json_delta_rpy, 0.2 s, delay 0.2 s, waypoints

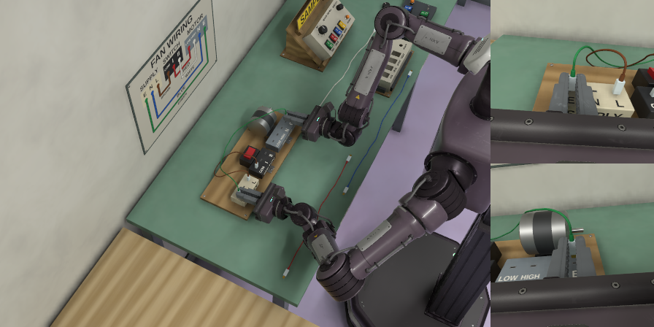R 594 -55 76, 98 0 -18, 0 -100 0, 8. L 594 259 57, 99 0 -17, 0 -100 0, 8. Base. Camera 88 1097 1667, 28 -48 -83, -88 -48 -2

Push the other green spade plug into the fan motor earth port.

{"right": {"position": {"x": -0.1, "y": -0.2, "z": 0.3}, "rotation": {"roll": 0.0, "pitch": 0.1, "yaw": 0.0}, "grip": 0.00}, "left": {"position": {"x": 0.5, "y": 0.3, "z": 2.7}, "rotation": {"roll": -0.1, "pitch": 0.1, "yaw": 0.1}, "grip": 0.20}, "base": {"forward": 1.0, "left": -0.1, "turn_left": 0.0}}
